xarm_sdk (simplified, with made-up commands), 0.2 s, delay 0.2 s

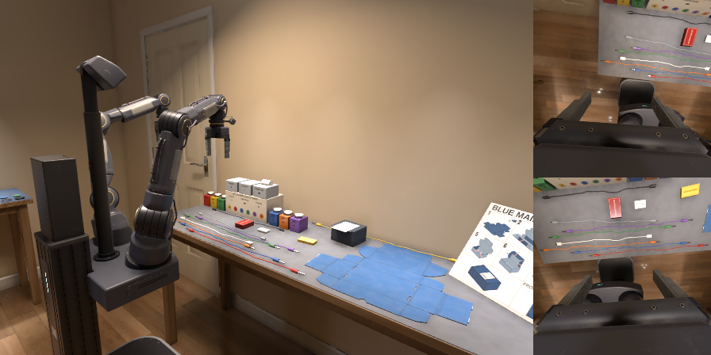R 430 -116 397, 0 0 -100, 0 -100 0, 110. L 401 244 415, 4 -1 -100, 2 -100 1, 110. Base. Camera -456 -1138 560, 75 63 -20, 64 -77 1
right.set_servo_cartesian([430.0, -115.5, 396.5, 180.0, 0.1, 0.0])
right.set_gripper_position(850)
left.set_servo_cartesian([401.1, 243.8, 415.4, 179.6, -2.3, 1.2])
left.set_gripper_position(850)
base.move(0.0, 0.0, 0.0)

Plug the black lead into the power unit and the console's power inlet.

right.set_servo_cartesian([430.2, -115.5, 396.5, 180.0, 0.1, 0.0])
left.set_servo_cartesian([454.1, 289.3, 360.5, 179.4, -10.1, 4.1])
base.move(0.0, -0.1, 0.0)
